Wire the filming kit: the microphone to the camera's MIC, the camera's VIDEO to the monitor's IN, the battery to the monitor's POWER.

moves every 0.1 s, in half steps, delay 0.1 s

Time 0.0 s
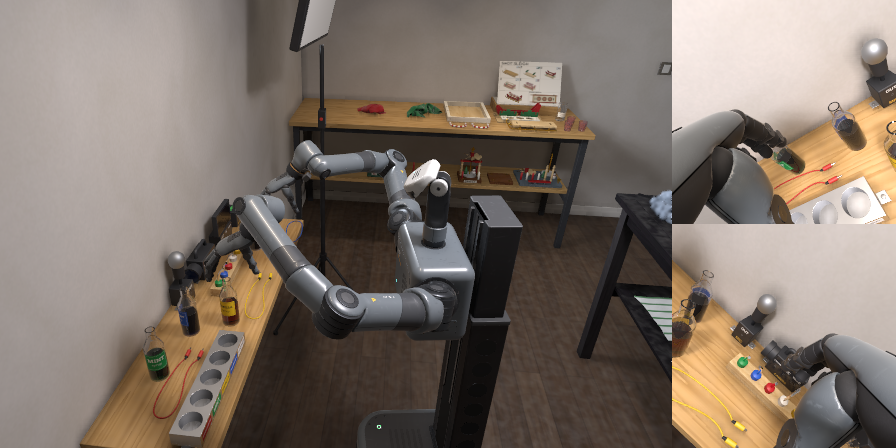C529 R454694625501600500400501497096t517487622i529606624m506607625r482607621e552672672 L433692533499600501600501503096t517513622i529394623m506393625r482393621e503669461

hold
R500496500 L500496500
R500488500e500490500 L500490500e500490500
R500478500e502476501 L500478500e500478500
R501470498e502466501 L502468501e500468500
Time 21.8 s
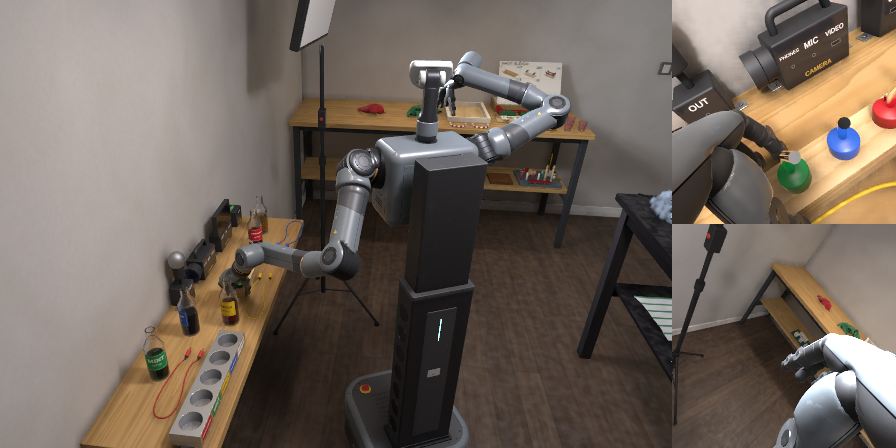C529 R613641743500600499471501596096t517487622i529606623m506607625r482607621e684618660 L416763605517596522597488480034t517489624i526422625m506455563r486457556e505690542

Lt500504500i501494500m500500506r500503507
Lm500500506r500501506
Lm500500505r500500504
Lm500501504r500500503
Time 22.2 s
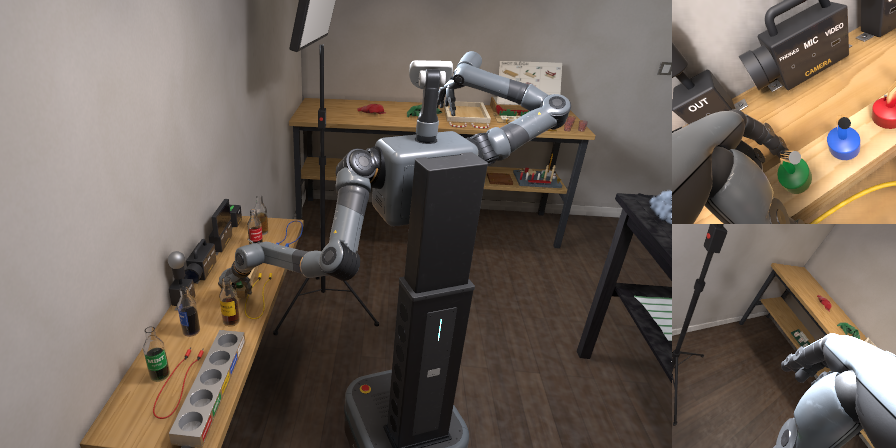C529 R613641743500600499471501596096t517487622i529606623m506607625r482607621e684618660 L416763605517596522597488479042t517494624i527414625m506456571r487460564e505690541

L500498500m500500503
L501492498
L498482495m500500501
L494472493
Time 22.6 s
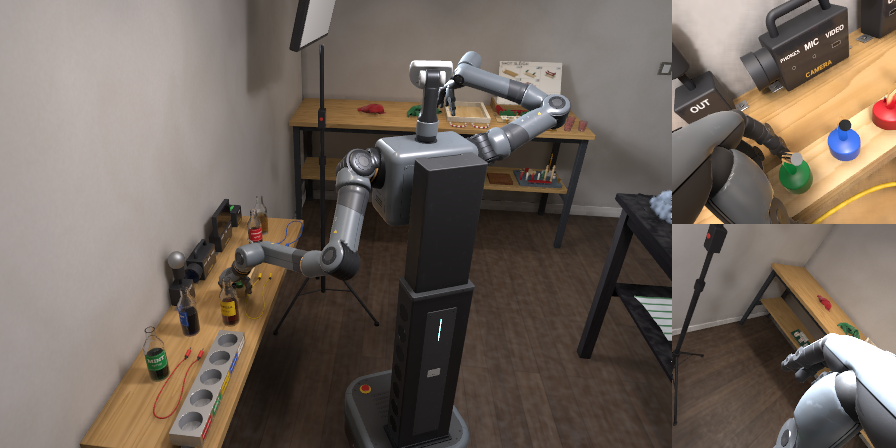C529 R613641743500600499471501596096t517487622i529606623m506607625r482607621e684618660 L416762605517596522597488479042t517494624i527414625m506456575r487460566e505690541

L495466491
L495466491
L494470493
L496478494
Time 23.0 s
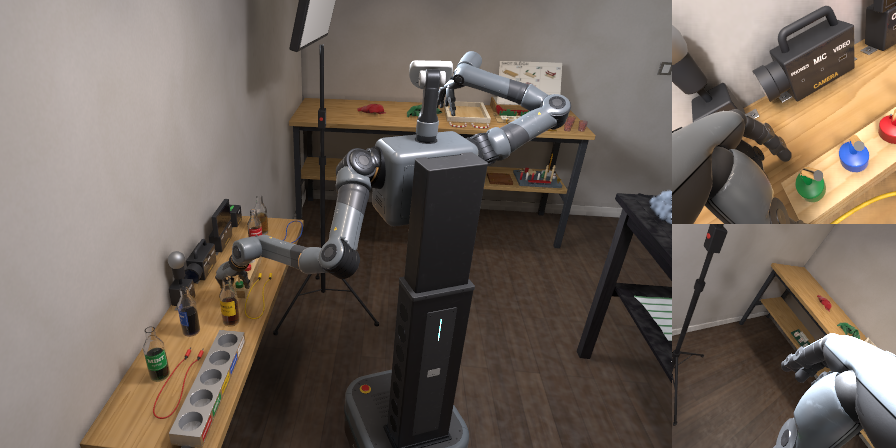C529 R613641743500600499471501596096t517487622i529606623m506607625r482607621e684618660 L415755603516596522597488480042t517494624i527414625m506456575r487460566e505687539

L497488497
L500494500
L500498500
hold
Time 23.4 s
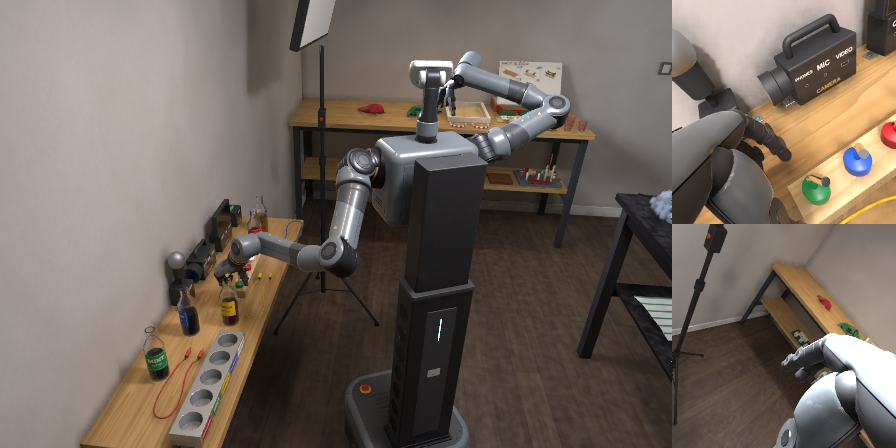C529 R613641743500600499471501596096t517487622i529606623m506607625r482607621e684618660 L415752602517596522597488479042t517494624i527414625m506456575r487460566e504685538

hold
Li500499500
Lt500503500i500495500
Lt500510500i501489500
Lt500515499i501484499
Lt500515498i501486498
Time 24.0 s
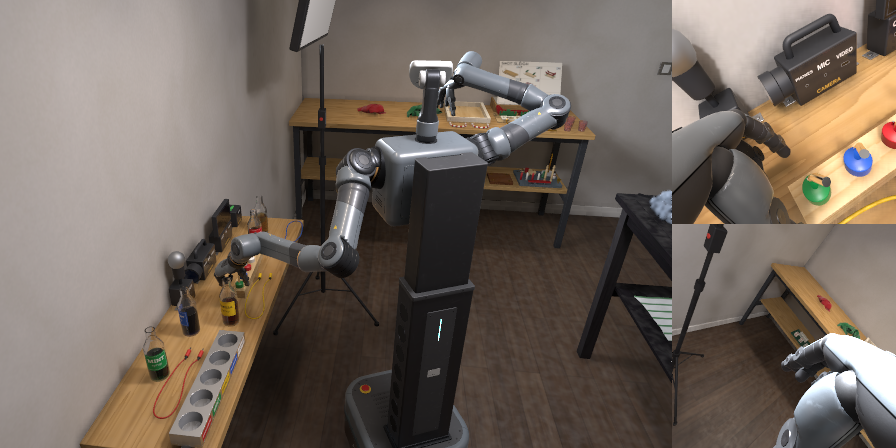C529 R613641743500600499471501596096t517487622i529606623m506607625r482607621e684618660 L414752602517596522597488479053t517500624i528406625m506456575r487460566e504685538

hold
hold
hold
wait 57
L500486496500498500500t500489502i499510502
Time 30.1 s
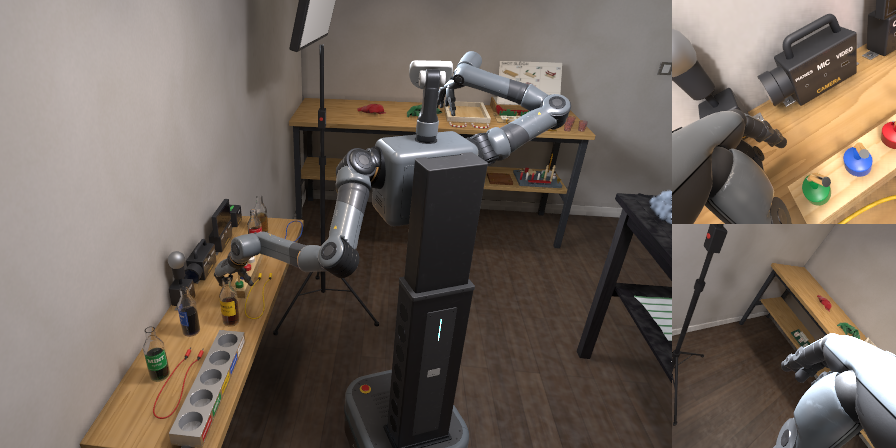C529 R613641743500600499471501596096t517487622i529606623m506607625r482607621e684618660 L414752602517596522597488479070t517512622i529395623m506456575r487460566e504685538

L497468492500496500500t500484501i498516501e512502498
L495444485500494500500t500484497i498515498e525518508
L492424477500490500500t500488492i499511492e528522511
L490412470498488499500t500489486i499511486e522518511
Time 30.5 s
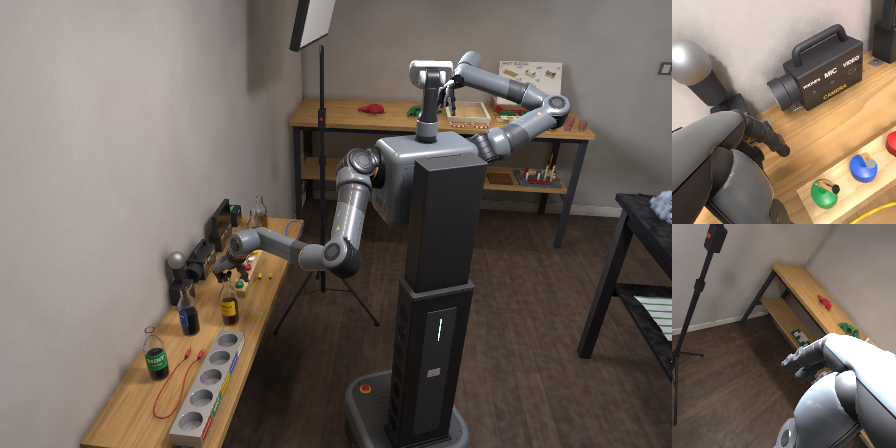C529 R613641743500600499471501596096t517487622i529606623m506607625r482607621e684618660 L414745600516596523598488482048t517497623i527410624m506456575r487460566e507686538

L488408465498486499500t500489487i499511487e513518512
L487410462498486499500t500490492i499511492e503512508
L486416460498486499500t500490497i499510497e494498500
L482432449498484499500t500489499i499511499e492502503
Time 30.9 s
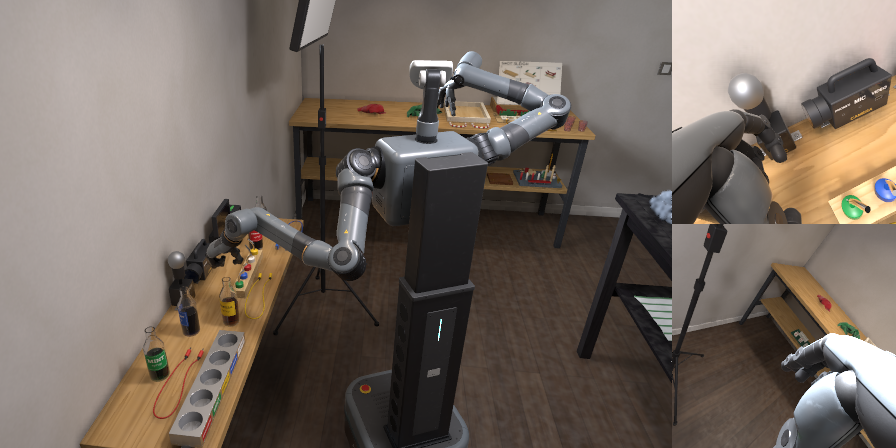C529 R613641743500600499471501596096t517487622i529606623m506607625r482607621e684618660 L412726593513596524599488493026t517483608i527425609m506456575r487460566e510690540

L476452436498484499500t501498499i500502499e493506506
L473476422498486499500t501490497i499509496m500500497r500500498
L469492412498486499500t500502500i500503500m500499500r500500501
L467500405498484499500t500500501m500500501r500500501
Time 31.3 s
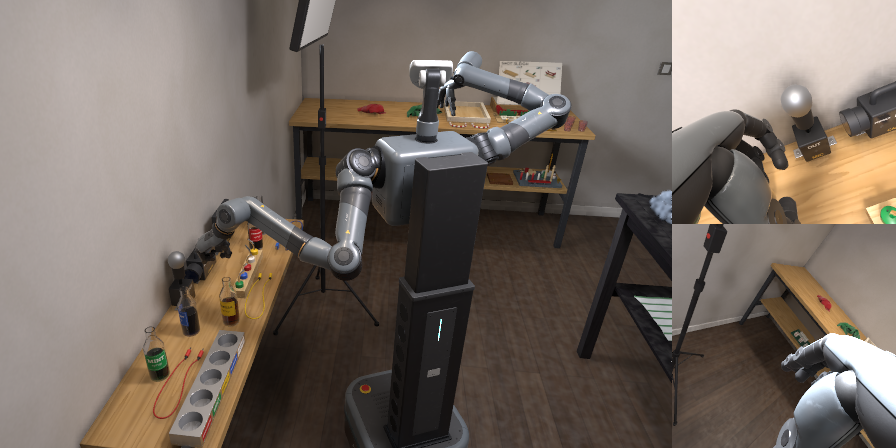C529 R613641743500600499471501596096t517487622i529606623m506607625r482607621e684618660 L407714579511596524599488504014t518475607i526433608m506456574r487460566e509690540

L467502405497486501500t500500501
L468506409497486501500
L472512415497484501500t501493497i500507497m500500499r500500499
L477534428497484501500t502485494i499515493m500500497r500500497
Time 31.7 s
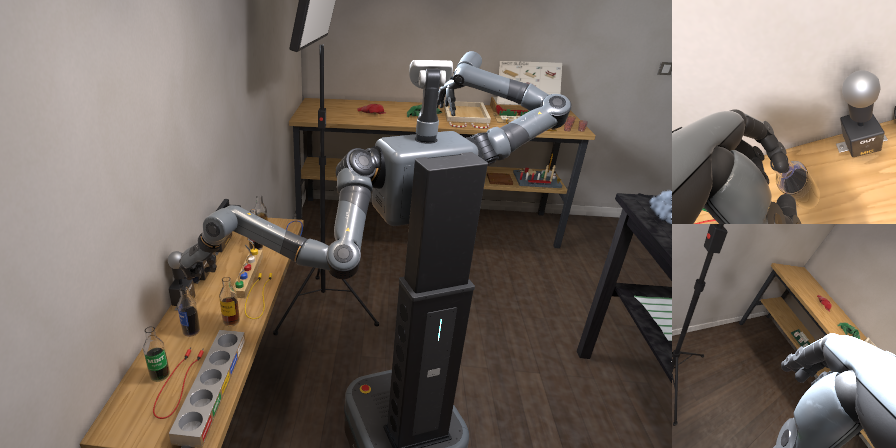C529 R613641743500600499471501596096t517487622i529606623m506607625r482607621e684618660 L400715558509597524598487515010t518473608i526436608m506456575r487460567e507687538

L482556443497484501500t499500501i500498501m500500499r500499500
L484576459497486501500m500500501r500500501
L487590467497486501500
L490596472498484499500
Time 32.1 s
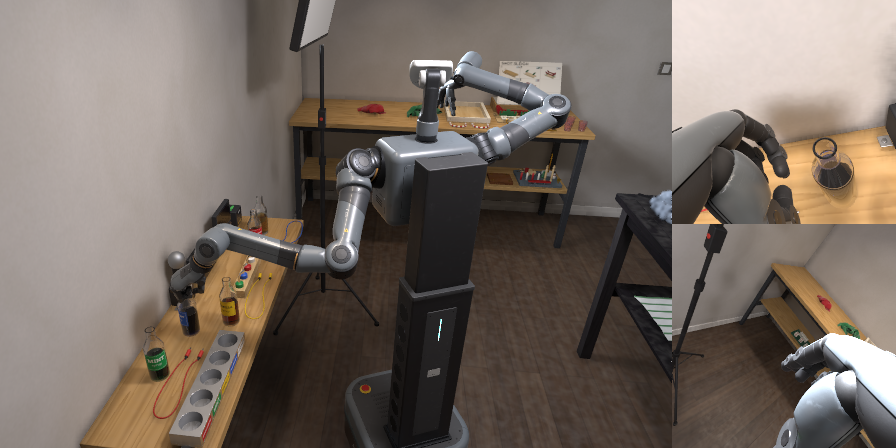C529 R613641743500600499471501596096t517487622i529606623m506607625r482607621e684618660 L395726545506597524596488527004t518468607i525439608m506456574r487459566e505689540

L492596473498484499500t500501500
L491594475497486501500
L492590477497488501500
L494580483497490501500
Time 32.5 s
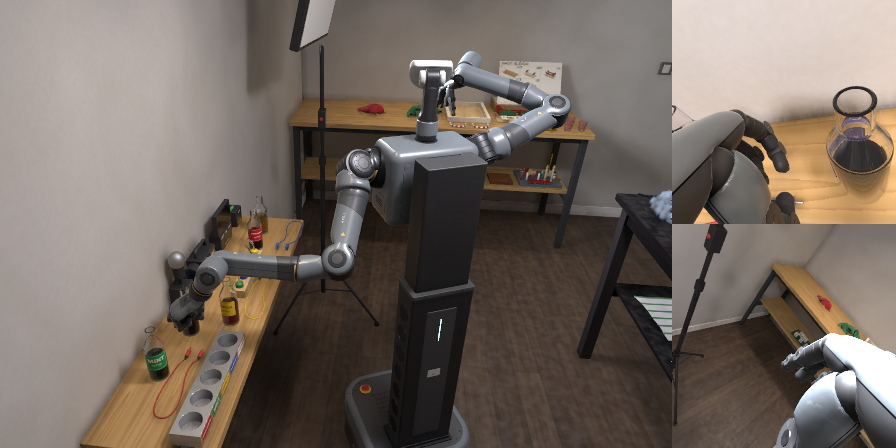C529 R613641743500600499471501596096t517487622i529606623m506607625r482607621e684618660 L393747539504597524592487538009t517471608i526436609m506456575r487460567e504694546

L496568490497494501500
L500550496
L500530500500498500500
hold
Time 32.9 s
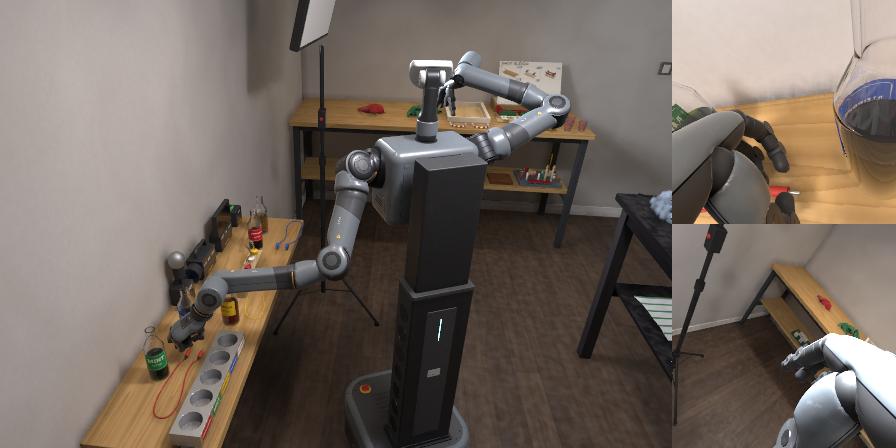C529 R613641743500600499471501596096t517487622i529606623m506607625r482607621e684618660 L392762536502597523590488542009t517471607i526436609m506456575r487460567e501698550

L500502500
hold
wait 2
L501504503
L500508504499498502500
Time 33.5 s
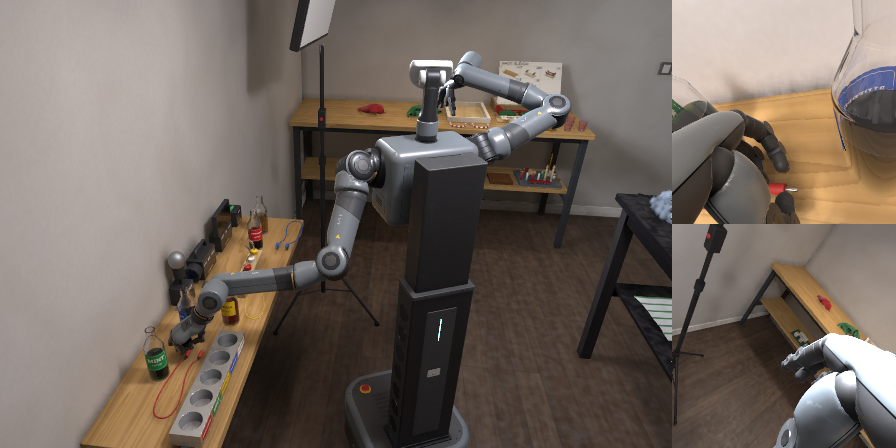C529 R613641743500600499471501596096t517487622i529606623m506607625r482607621e684618660 L392764536502597523590488543009t517471607i526436609m506456575r487460567e500698551

L500512504
L501512503
L501510503
L500510500
